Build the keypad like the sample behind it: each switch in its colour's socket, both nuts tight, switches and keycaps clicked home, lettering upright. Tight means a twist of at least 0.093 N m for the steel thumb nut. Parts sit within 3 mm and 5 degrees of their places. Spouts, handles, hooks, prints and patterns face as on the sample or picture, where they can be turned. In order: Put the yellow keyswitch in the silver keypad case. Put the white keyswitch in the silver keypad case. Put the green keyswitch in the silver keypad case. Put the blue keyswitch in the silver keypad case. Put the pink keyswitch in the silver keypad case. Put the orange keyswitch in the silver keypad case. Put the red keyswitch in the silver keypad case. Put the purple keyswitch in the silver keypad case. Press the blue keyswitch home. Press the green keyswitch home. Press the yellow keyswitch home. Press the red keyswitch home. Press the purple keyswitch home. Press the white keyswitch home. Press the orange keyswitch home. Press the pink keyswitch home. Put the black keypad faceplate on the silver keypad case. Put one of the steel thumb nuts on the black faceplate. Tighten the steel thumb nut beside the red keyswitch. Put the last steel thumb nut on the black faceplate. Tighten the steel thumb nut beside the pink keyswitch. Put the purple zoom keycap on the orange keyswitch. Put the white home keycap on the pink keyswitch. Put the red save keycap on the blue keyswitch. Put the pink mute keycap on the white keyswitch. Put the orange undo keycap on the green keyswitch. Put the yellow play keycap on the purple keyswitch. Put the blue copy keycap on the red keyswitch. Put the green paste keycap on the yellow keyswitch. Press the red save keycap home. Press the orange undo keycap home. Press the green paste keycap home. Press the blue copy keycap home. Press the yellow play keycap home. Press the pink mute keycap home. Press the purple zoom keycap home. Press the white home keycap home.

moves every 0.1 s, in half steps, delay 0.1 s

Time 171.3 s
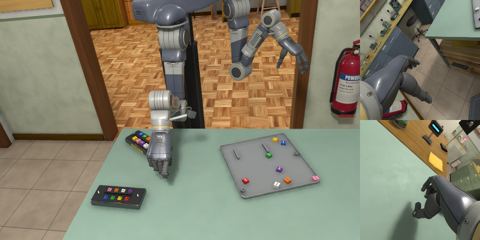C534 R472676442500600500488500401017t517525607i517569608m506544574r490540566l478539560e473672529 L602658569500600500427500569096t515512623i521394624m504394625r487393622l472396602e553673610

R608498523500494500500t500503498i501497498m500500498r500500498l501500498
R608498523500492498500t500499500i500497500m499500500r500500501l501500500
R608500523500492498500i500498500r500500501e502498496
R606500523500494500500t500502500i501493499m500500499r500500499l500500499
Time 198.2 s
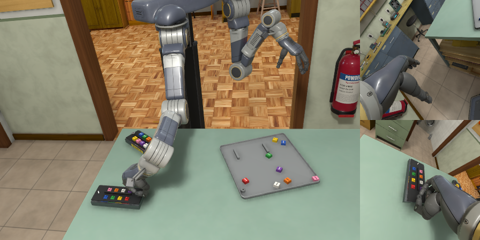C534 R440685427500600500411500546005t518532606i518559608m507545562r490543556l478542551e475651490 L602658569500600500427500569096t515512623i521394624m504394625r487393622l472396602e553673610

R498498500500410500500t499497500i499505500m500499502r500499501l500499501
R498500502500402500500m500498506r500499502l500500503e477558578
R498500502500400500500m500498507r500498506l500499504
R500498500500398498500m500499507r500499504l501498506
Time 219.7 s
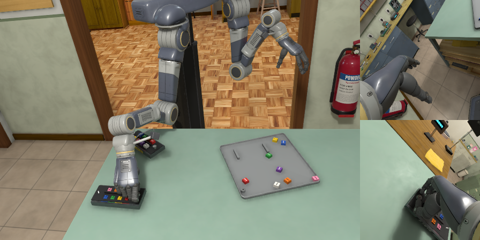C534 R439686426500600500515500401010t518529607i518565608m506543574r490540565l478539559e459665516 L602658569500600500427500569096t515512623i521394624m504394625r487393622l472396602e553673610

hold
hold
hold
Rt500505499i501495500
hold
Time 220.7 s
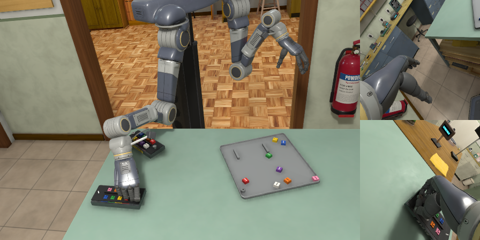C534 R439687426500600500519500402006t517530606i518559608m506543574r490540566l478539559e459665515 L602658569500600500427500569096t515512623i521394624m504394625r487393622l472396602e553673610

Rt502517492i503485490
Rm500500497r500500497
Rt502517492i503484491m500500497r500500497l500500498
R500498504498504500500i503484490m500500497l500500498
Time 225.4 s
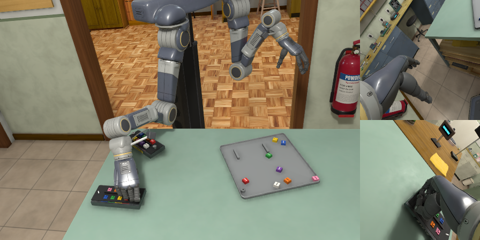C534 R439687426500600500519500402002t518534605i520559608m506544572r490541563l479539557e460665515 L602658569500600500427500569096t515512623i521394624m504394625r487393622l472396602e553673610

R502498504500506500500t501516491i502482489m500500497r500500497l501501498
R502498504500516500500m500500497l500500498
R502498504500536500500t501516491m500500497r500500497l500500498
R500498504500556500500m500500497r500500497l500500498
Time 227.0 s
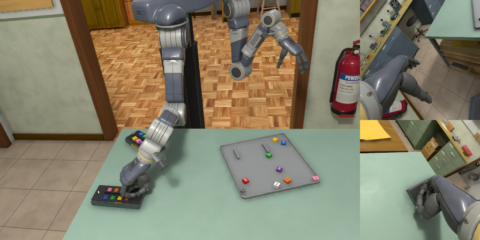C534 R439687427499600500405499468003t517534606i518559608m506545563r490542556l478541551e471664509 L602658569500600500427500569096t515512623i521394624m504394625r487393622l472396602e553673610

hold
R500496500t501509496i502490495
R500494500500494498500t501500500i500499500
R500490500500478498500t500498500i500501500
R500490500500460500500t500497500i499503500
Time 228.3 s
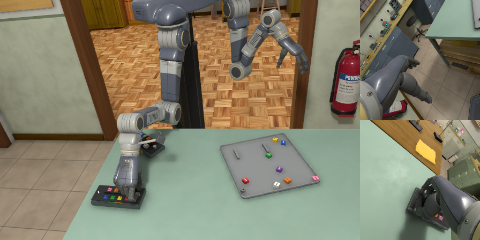C534 R439686426500600500495500400009t518530606i518565608m506543572r490540563l479540556e462666517 L602658569500600500427500569096t515512623i521394624m504394625r487393622l472396602e553673610

R498504502500462500500r500500502
R500504502498484500500l500500502
hold
Rr500500501
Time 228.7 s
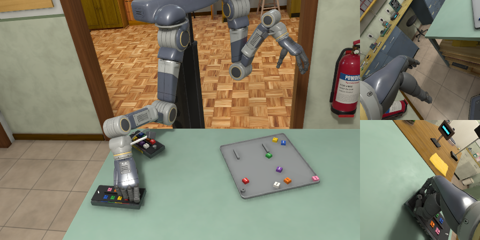C534 R439687426500600500519500402010t518530606i518565608m506544574r490540565l478539558e460665515 L602658569500600500427500569096t515512623i521394624m504394625r487393622l472396602e553673610

Rl501500501
hold
Rt500504500i500496500
Rt500505500i500495500
Ri500495500
Rt500498500i501495500
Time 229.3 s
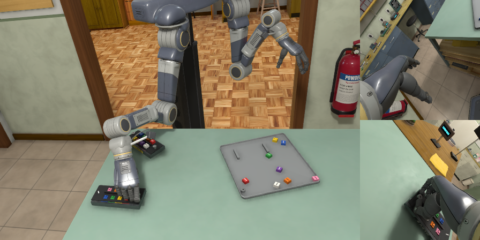C534 R439687426500600500519500402004t518533606i518560608m506544574r490540566l479539559e460665515 L602658569500600500427500569096t515512623i521394624m504394625r487393622l472396602e553673610

Ri500499500
Rt500505497i501494496m500500499r500500498l500500499
Rt501512495i502489493m500500497r500500497l500500497
Rt501508497i502493496
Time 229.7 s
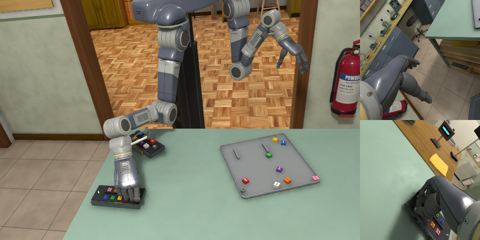C534 R439687425500600500519500402003t517533606i518559607m506544573r490540565l479539558e460665515 L602658569500600500427500569096t515512623i521394624m504394625r487393622l472396602e553673610

R500498504500502500500t501507497i502492496m500500497r500500497
R500498504500506500500t501507497m500500497r500500497l501501498
R500498504500516500500t500508496i501490495m500500497l501501498
R500500504500536500500t501510495i501488494m500500497r500500497l501501498
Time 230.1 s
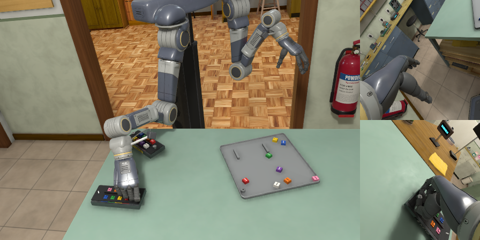C534 R439687426500600500513500401003t518534606i519559608m506544569r490540561l479540555e461665516 L602658569500600500427500569096t515512623i521394624m504394625r487393622l472396602e553672610

R500500504500554500500i502488493m500500497l500500498
R500500504500566500500t501512494i503486492m500500497r500501497l500500498
R500500504500570500500t501514493i503484491m500500497l500500498
R502500504500570500500t501516491i501483489m500500497r500501498l500501498
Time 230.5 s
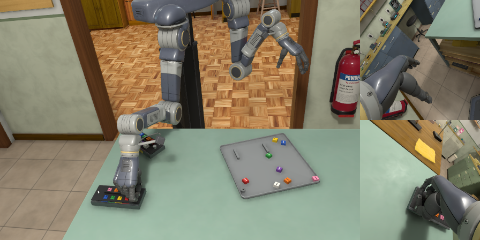C534 R439687426500600500466500406003t518534606i519559608m506544565r490541558l479540553e467668519 L602658569500600500427500569096t515512623i521394624m504394625r487393622l472396602e553672610

R502500504500570500500t501518490i503482488m500501498r500501498e511500491
R502500504502572500500
R502500502502572500500i503482488m500501499r500501499l500501499
R502500502500568500500r500501499
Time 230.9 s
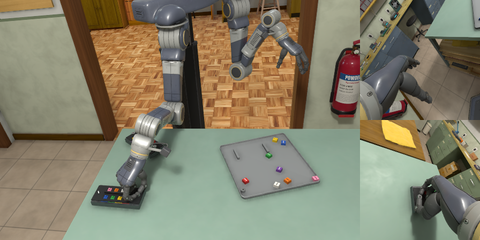C534 R439687426500600500422500437003t518534606i519559608m506545563r490542557l478541551e469667515 L602658569500600500427500569096t515512623i521394624m504394625r487393622l472396602e553673610

R502500502500562500500
R500500502500544500500
R500500502500524500500
R500500502502510500500
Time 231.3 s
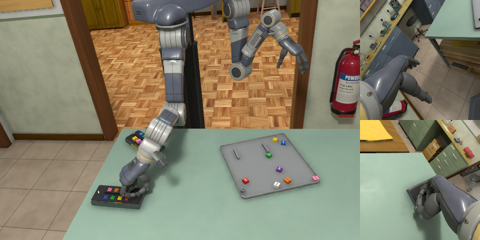C534 R439687427500600499406500467003t518534606i518559608m506545563r490542556l478542551e471664509 L602658569500600500427500569096t515512623i521394624m504394625r487393622l472396602e553673610

hold
hold
R500498502t501509496i502490495
R500494502500496500500t500499500i500499500
R500492500500480500500t500498500i500501500
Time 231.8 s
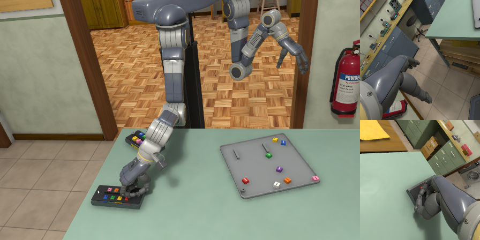C534 R439687427500600500406500467003t518534606i518558609m506545563r490542556l478542551e471664509 L602658569500600500427500569096t515512623i521394624m504394625r487393622l472396602e553673610

R500490500500460500500t500497500i500503500
R500494502500438500500t500496501i499505499
R500496502498420500500t500498500i499506500m500499502r500499502l500499501
R498498502498414498500t500499500i500504500m500499506r500499504l500498504e478510536
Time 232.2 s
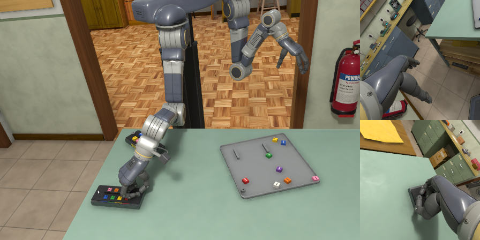C534 R440686426500600501424500435009t518530607i518562608m506545563r490542556l478542551e469667515 L602658569500600500427500569096t515512623i521394624m504394625r487393622l472396602e553673610

R498498502500414500500i500501500l501497504
R498498502500412500500m500500506r500499507l501498505
R500498500500414500500m500500506l500500503
R500500500498424500500l500500503
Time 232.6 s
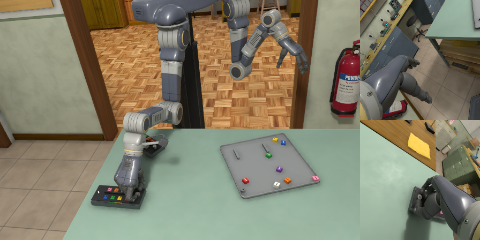C534 R439686426500600501480501402010t518530606i518564608m506544570r490540562l479539556e464667517 L602658569500600500427500569096t515512623i521394624m504394625r487393622l472396602e553672610

R498504502498438498500m500500503r500500502
R498504502500464498500l500500502
R500502502500486500500m500500501
Rl501500501
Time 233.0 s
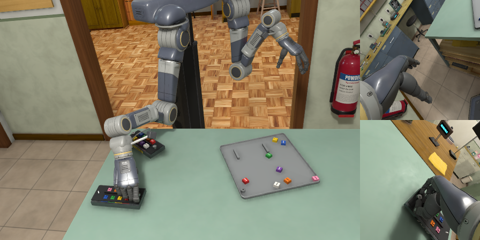C534 R439687426500600500518500402010t518530606i518564608m506544573r490540565l478539558e460665515 L602658569500600500427500569096t515512623i521394624m504394625r487393622l472396602e553672610

R500500502r500500501
hold
hold
Rt500504500i501495500
Rt500505500i501494500
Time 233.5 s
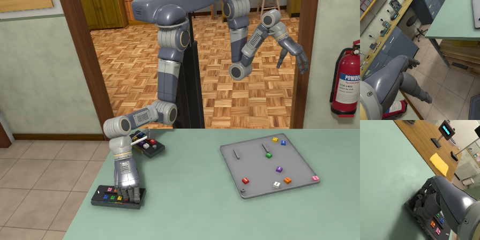C534 R439687426500600500519500402009t518530606i518564608m506544574r491540566l479539559e460665515 L602658569500600500427500569096t515512623i521394624m504394625r487393622l472396602e553672610

hold
Rt500498500i501494500
Rt501504497i501494496m500500499r500500499
Rt501512493i502488492m500500497r500500497l500500498
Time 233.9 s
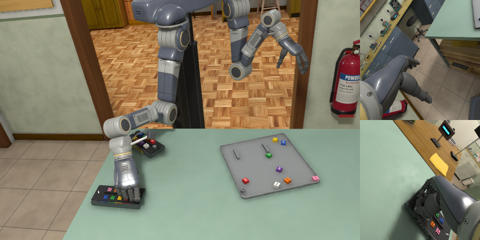C534 R439687425500600500519500402005t518532607i519558609m506544574r491540566l479539559e460665515 L602658569500600500427500569096t515512623i521394624m504394625r487393622l472396602e553672610

Rt502518490i503484488
R500496504500506500500m500500497r500500497l501500497
R500496504500516500500t502518491i504482489m500500497r500500497
R500498504500536500500m500500497l501500498
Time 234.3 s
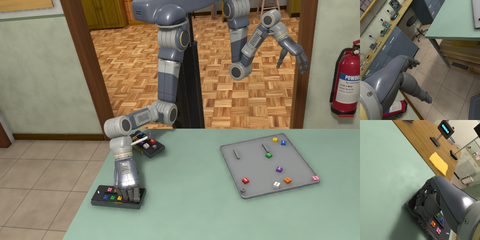C534 R439687426500600500513500401003t519534606i518559608m507544570r491540562l480539556e461665516 L602658569500600500427500569096t515512623i521394624m504394625r487393622l472396602e553673610

R500498504500556500500i504482488m500500497r499500497l500500498
R500498504500566500500
R500498504500568500500m500500497r500500497l500500498
R502498504500570500500
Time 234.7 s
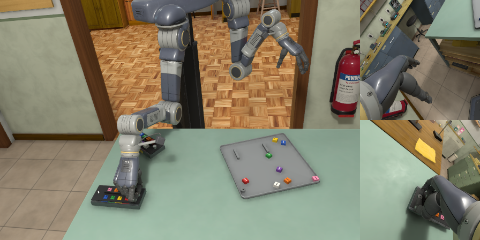C534 R439687426501600500460500408002t519534606i518559609m507544566r490540559l479539554e466668518 L602658569500600500427500569096t515512623i521394624m504394625r487393622l472396602e553672610

R502498504500572502500t500517490m500500497r500501497l500501498
R502498504500572502500e509496483
R502498502500570500500
R502498502500568500500m500501498r500501499l500501499
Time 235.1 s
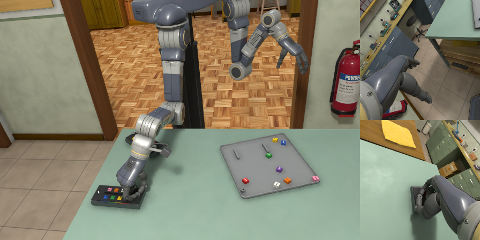C534 R439687426500600500423500437002t519534606i518559609m507544564r490541557l479540552e469667515 L602658569500600500427500569096t515512623i521394624m504394625r487393622l472396602e553673610

R502498502500562500500
R500498502500544500500
R500498502500524500500i504481487r499502499l500501499
R500498500502510500500
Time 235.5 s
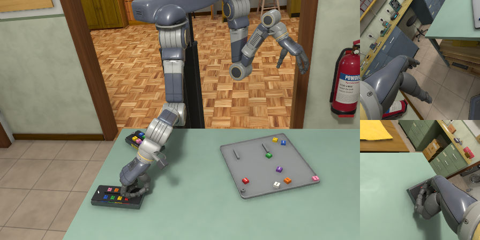C534 R439687427500600499406499466003t519534606i518559609m507545562r490542556l478541551e471665509 L602658569500600500427500569096t515512623i521394624m504394625r487393622l472396602e553673610

Rt499513493i503485490
Ri503484490
R500498500t500515491i503483488
Rt501513493i502486491
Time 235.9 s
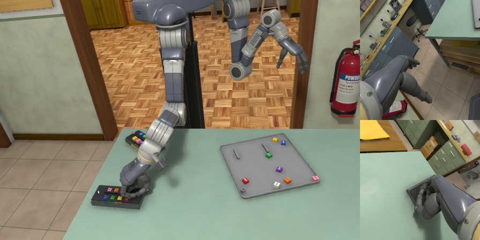C534 R439687427500600500405500468003t518534606i519559609m507545562r490543556l478542551e471664509 L602658569500600500427500569096t515512623i521394624m504394625r487393622l472396602e553673610

R500496502t501505498i501495497
R500492502500496500500t501499500i501501500
R500490502500480500500t501498500i501502500
R500490502500460500500t501496500i500504500
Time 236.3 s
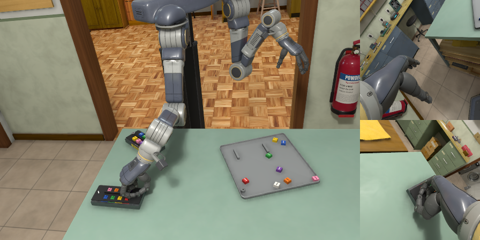C534 R439686426500600500408500461004t518533606i519560609m507545562r490543556l478542551e471665510 L602658569500600500427500569096t515512623i521394624m504394625r487393622l472396602e553673610

R498496502500438498500t500495501i499505500
R498498500500420498500t499498500i499505499m500499505r500499502l500499501
R500498502498414500500i499502499m500498507r500498506l501498505
R500498502498412500500m500498508r500499505l500498504
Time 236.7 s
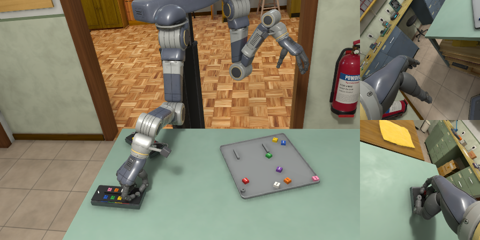C534 R439686426500600500442500418010t518530607i518565608m507544566r490542558l478541552e469668517 L602658569500600500427500569096t515512623i521394624m504394625r487393622l472396602e553673610

R498498502500412500500m500500506r500499503l501498506e468498508
R498498500500414500500m500501505r500498504
R500502500500424500500l501499504
R500504502498440500500
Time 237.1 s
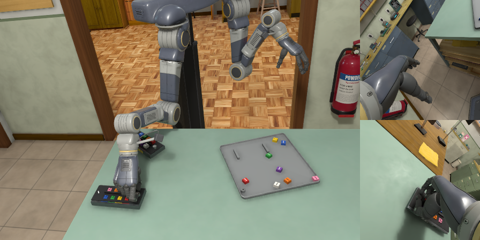C534 R439686426500600501502501400009t518530606i518565608m507544573r490539564l479539558e462666517 L602658569500600500427500569096t515512623i521394624m504394625r487393622l472396602e553673610

R500504502498464498500r500500502
R500502502500486498500
R500502504500496500500r500501501
Rr500501501
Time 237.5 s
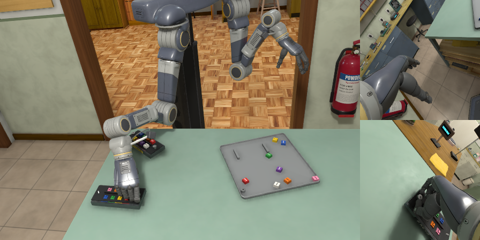C534 R439687426500600500519500402009t518530606i518565608m507544574r490539565l479539559e460665515 L602658569500600500427500569096t515512623i521394624m504394625r487393622l472396602e553673610

hold
hold
Rt500505500i500495500
hold
Ri500495500
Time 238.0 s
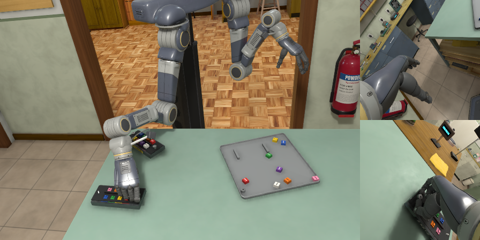C534 R439687426500600500519500402005t518533606i518561608m507544574r490540566l479539559e460665516 L602658569500600500427500569096t515512623i521394624m504394625r487393622l472396602e553673610

Rt500498500i500499500
Rt500504497i501493496m500500499r500500499l500501499
Rt502511493i503487492m500500497r500500497l501500498
Rt502517490i504483489l501500497
Rt502513493i503487492m500500497r500500497l501500497
R500496502500504500500t501515492i502485491m500500497r500500497
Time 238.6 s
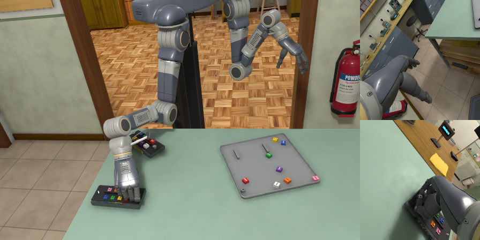C534 R439687426500600500519500402003t518534605i520560608m507544571r490540563l479539557e460665516 L602658569500600500427500569096t515512623i521394624m504394625r487393622l472396602e553673610

R500496502500510500500i502484491m500500497r500500497l501500498
R502498504500524500500t503516491i498483490m500500497r500500497l500500498
R500498504500546500500i500483489m500500497l500500498
R498498504500562500500t506517490m500500497r500501497l500500498
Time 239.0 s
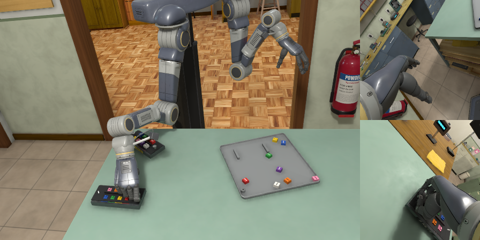C534 R439687426500600500499500400003t516534606i519559608m507544567r490540560l479539554e463667517 L602658569500600500427500568096t515512623i521394624m504394625r487393622l472396602e553673610

R498498504500568500500t505517490m500500497l500501498
R498498504500570500500
R500498504500570500500m500501498r500501498l500501499
R500498502500572500500
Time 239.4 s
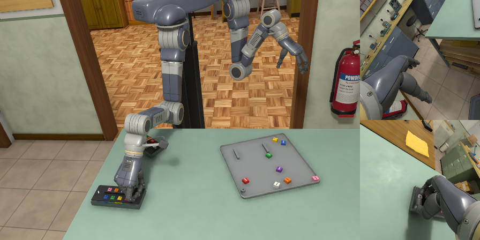C534 R439687426500600500448500414003t519534606i518559608m507544564r490541557l479540552e468668518 L602658569500600500427500569096t515512623i521394624m504394625r487393622l472396602e553673610

R502498502500572500500e508492477
R502498502500570500500r499501499l500501499
R500498502500566500500
R500498502500552500500
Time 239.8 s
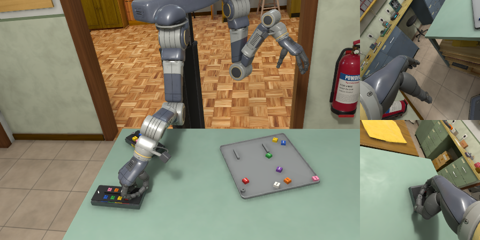C534 R439687427500600500412500453003t520534606i518559608m507545563r490542556l478541551e471666512 L602658569500600500427500569096t515512623i521394624m504394625r487393622l472396602e553673610

R500498500500534500500
R500498500500516500500
hold
hold
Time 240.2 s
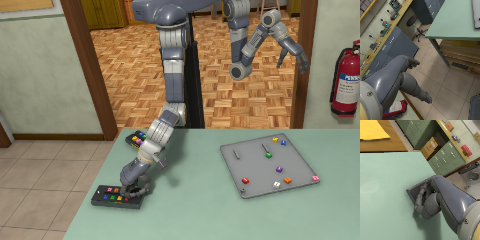C534 R439687427499600500405499467003t520534606i518559608m507545563r490542556l478541551e471664509 L602658569500600500427500569096t515512623i521394624m504394625r487393622l472396602e553673610

R500494500t500513493i503487492r500501500
R500492500500496498500t500505498i501495498
R500490500500480498500t500499500i499501500r500499500
R500488500500460500500t501497500i498502499r500499500
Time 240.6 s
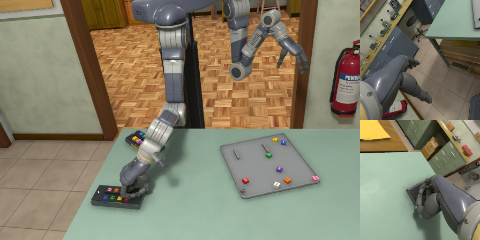C534 R439686426500600500408500461003t519534606i519559609m507545563r490542556l478541551e471665510 L602658569500600500427500569096t515512623i521394624m504394625r487393622l472396602e553673610

R500492502500438500500t501496501i499504500
R500498502500420500500t500496500i499505500m500500502r500500501l500499501
R498500500500414500500t499498500m500499505r500498503l501498503
R498498500500412498500m500500506r500499506l501498505
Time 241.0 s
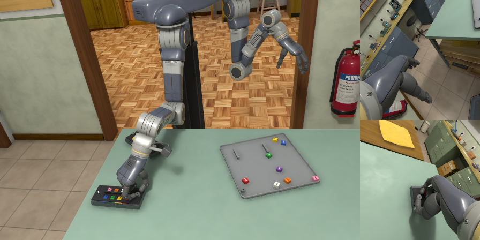C534 R439685426500600500442500418010t519530606i518564608m507545565r490541557l478540552e469667517 L602658569500600500427500568096t515512623i521394624m504394625r487393622l472396602e553673610

R498498502500412498500t499500500m500500506r500499504e469498510
R500498500498414500500t499500500m499500506
R500502500498424500500r500501504l500500502
R498504502500440500500m500499503
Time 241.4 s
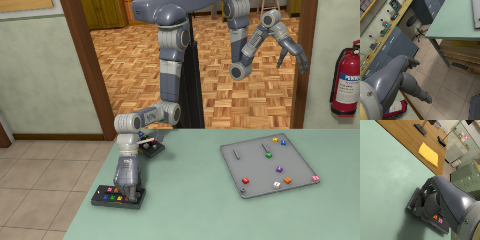C534 R439686426500600500502500400010t518530606i517565608m506544573r490540562l478539556e462666517 L602658569500600500427500569096t515512623i521394624m504394625r487393622l472396602e553673610

R498504504500464500500
R500504502500484498500r500500502l501500502
hold
Rr500499501
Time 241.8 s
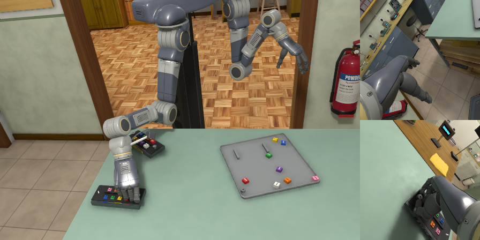C534 R439687426501600500519500402010t518530606i517565608m507543574r490541566l479539559e460665515 L602658569500600500427500569096t515512623i521394624m504394625r487393622l472396602e553673610

Rl500500501
hold
Rt500504500i501495499
Rt500505500i501494499
hold
Rt499500500i500495500
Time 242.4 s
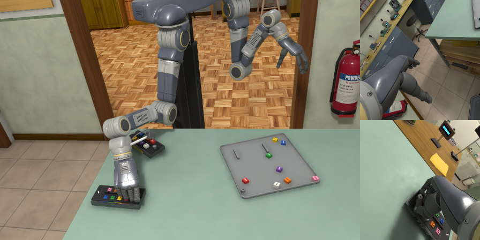C534 R439687426501600500519500402004t518533607i518560608m507543574r490540566l479539559e460665515 L602658569500600500427500569096t515512623i521394624m504394625r487393622l472396602e553673610

Rt500500499i500497499
Rt501508495i502491495m500500498r500500498l500501498
Rt502515491i503486490m500500497r500500497l501500497
R500498504t502516491i503485490m500500497l501501497
Rt502518491i503483490m500500497r500500497l501501498
